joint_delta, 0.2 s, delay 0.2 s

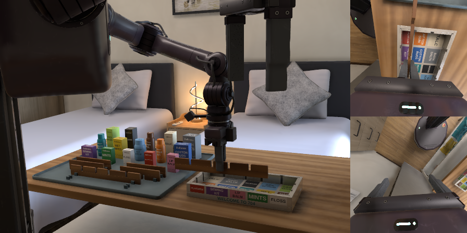R joints 26 134 -14 135 -71 39 126, 290 -385 404, 0 0 -100, 0 100 0, 110. L joints 67 48 -92 99 -72 -18 99, 438 207 92, 2 -1 -100, 62 78 0, 5. Torso joints 879. Base. Camera 105 -828 448, 19 96 -19, 98 -20 -4

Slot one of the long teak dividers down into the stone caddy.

R503501499501499502499500 L524397490368506528476495 B500500500
